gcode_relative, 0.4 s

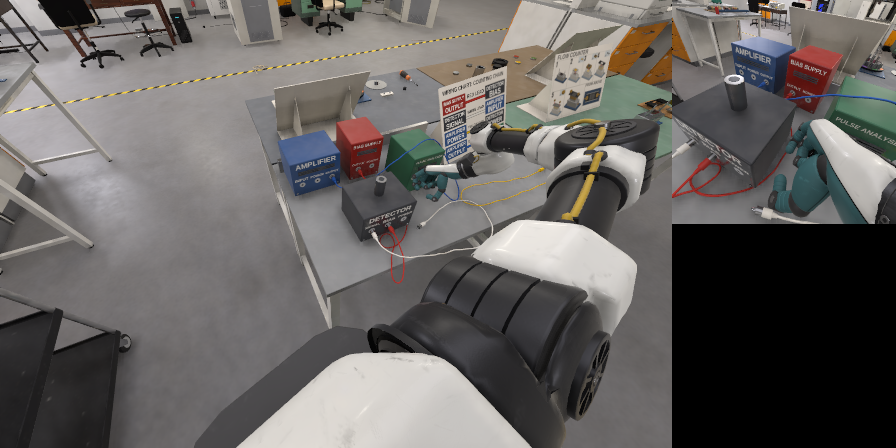R 316 -613 972, 1 47 -88, 100 -7 -2, 19, tips 17 23 106, 17 71 107, 6 43 74, -10 40 66, -22 39 59. Base. Head -38 52. Camera 50 -54 1536, 48 -38 -79, -62 -79 0

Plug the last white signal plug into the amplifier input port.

G91 G1 X-38.4 Y5.1 Z-64.8 A-2.0 B-1.2 C3.1 S19.1
